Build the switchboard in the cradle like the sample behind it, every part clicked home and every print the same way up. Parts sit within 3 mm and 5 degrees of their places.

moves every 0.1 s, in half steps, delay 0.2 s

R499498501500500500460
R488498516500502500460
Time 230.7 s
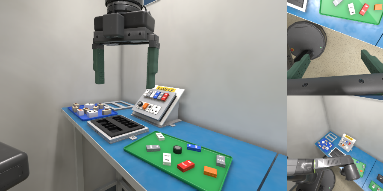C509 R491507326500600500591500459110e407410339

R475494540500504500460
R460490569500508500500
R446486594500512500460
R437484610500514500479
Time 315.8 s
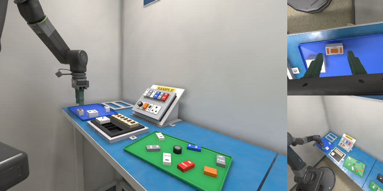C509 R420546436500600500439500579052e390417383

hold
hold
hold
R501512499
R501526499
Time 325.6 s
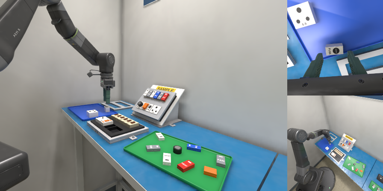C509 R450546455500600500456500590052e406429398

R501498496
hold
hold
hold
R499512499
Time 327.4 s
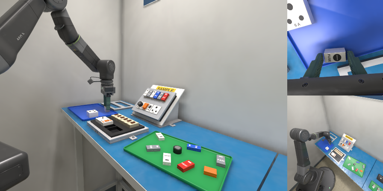C509 R451555455500600500455500590052e408433402

R499498499500500500490
R500498497501500499490
R500500497501500499490
hold
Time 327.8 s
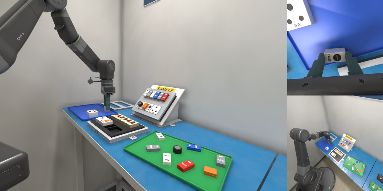C509 R451555455500600500456500590043e408433402

hold
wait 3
R499474499
R500448497501502501500
R502434489501506501500
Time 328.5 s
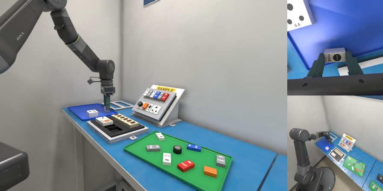C509 R451555455501600500456500590043e408433402

R507440471500512500500
R518460438500530500500
R528480402500548500500
R534494383499558501500
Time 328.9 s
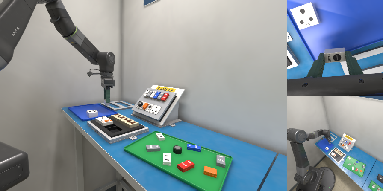C509 R451543452500600501460500592043e406427395

R534498380497564500500
R534498380499566499500
R533498379499566499500
R533498379500566500500
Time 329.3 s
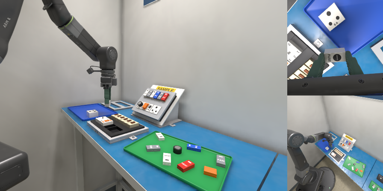C509 R457541433499600501494499600043e408420382

R533500385500566500500
R531506393497564500500
R526514408497560500500
R517518435499546499500
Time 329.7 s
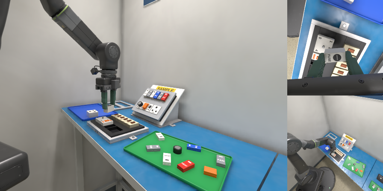C509 R465541407500600501542499591043e410416369

R510520461499530499500
R503514484499514499500
hold
R497500500500500500500
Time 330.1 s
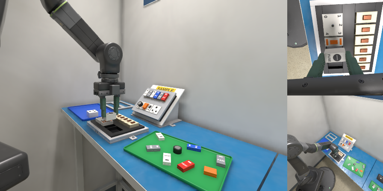C509 R470545389500600500575500566043e414416365

hold
R499500499
R499510499
R497522500
R497524500
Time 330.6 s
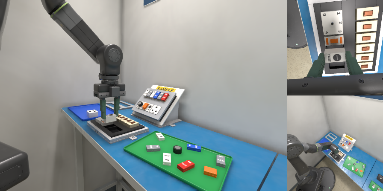C509 R470545389500600500577500564043e414416366

R497520500
R499518499
R499520499
R499524499
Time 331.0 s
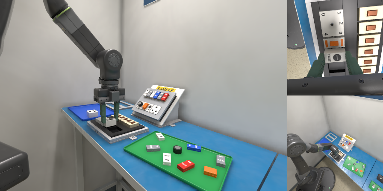C509 R470550389500600500576500564043e417418368

R499524499
R499522499
R499526499
hold
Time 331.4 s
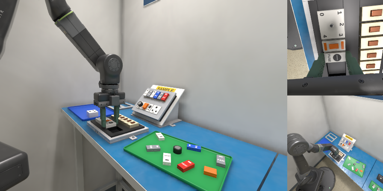C509 R470554389500600500576500564043e420420370

R499524499
R499516499
R499506499
R499498499
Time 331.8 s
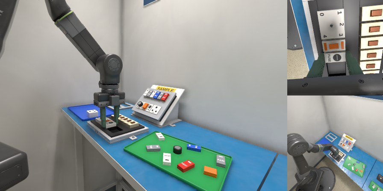C509 R470554389500600500576500564043e420420370

R499494499
hold
hold
hold
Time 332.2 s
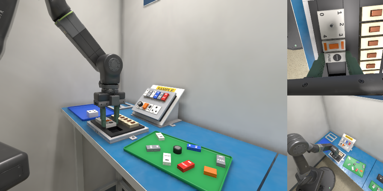C509 R470553389500600500576500564043e419420369

R499506499
R499514499
R499506499
R499500499500500500510
R497498500500500500509
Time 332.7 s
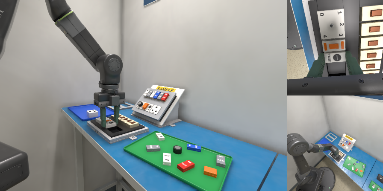C509 R470554389500600500576500564043e420420370

hold
hold
R499498499
hold
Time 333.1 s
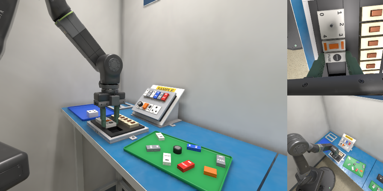C509 R470554389500600500576500564047e420420370

R499494499
R497476500
R492456506
R476456530
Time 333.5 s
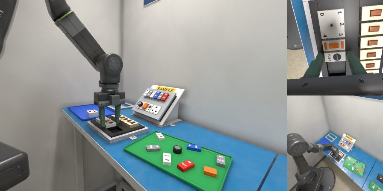C509 R470553389500600500576500564052e419419369

R455468556500502500500
R437484583500504500500
R425494596500506500500
R421498601
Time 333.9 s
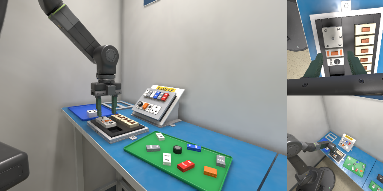C509 R463545397500600500577500564052e412416368

R421500601501504501500
R428502593501506501500
R435504582
R451504561501504501500
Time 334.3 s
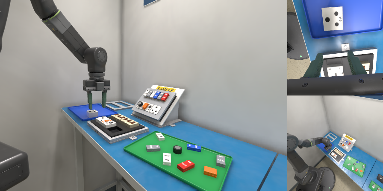C509 R447545419500600500579500561052e403416376

R468504542
R486502519
hold
hold
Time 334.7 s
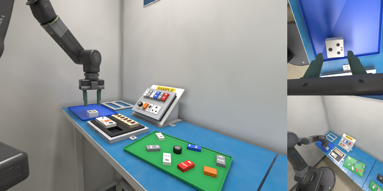C509 R438546431500600500581500559052e399418382

R500512497
R500526497
R500536497
R500536497
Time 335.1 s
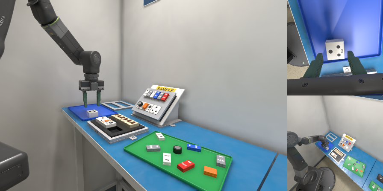C509 R438547431500600500581500559052e399419383

R499526499
R499516499
R499508499
hold
